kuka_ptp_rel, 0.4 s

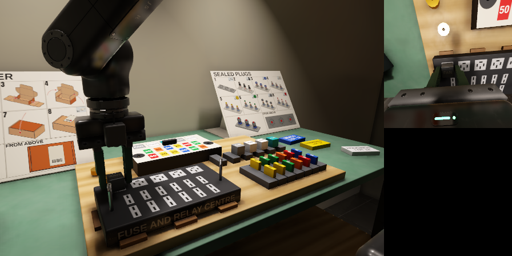R joints -46 49 81 0 50 47, 482 338 72, 0 0 -100, -2 -100 0, 35. Torso joints 466. Camera 71 415 270, 83 -50 -25, -51 -86 0

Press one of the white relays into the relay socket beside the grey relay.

PTP_REL {A1 0.02, A2 -0.68, A3 -0.19, A4 0.02, A5 0.85, A6 -0.03}
GRIP(41.7)
